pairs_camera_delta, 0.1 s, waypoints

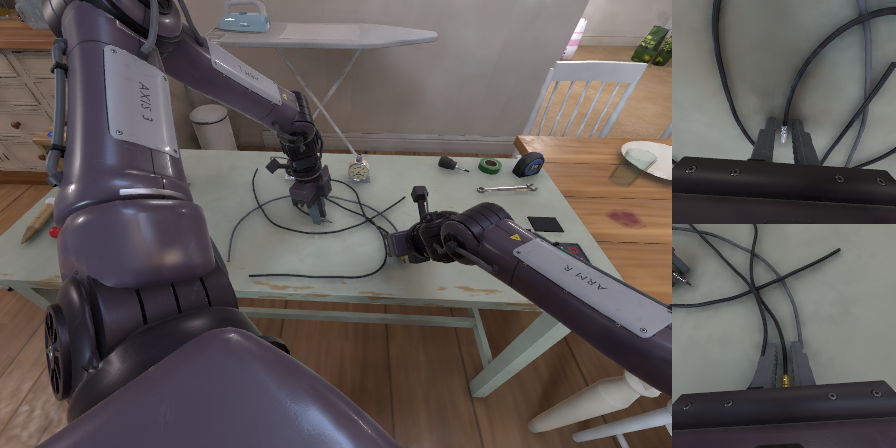R 142 41 697, -17 9 98, 96 -20 19, 15. L -42 -20 758, 16 73 66, 41 -66 63, 18. Camera 548, 0 -69 -72

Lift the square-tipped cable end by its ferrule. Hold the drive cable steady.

R: position x=+0 y=+4 z=+3 rotation rx=-0.6 ry=+0.3 rz=-0.4 grip=-15 | L: position x=+0 y=+4 z=+4 rotation rx=-0.5 ry=+0.0 rz=+0.0 grip=-18
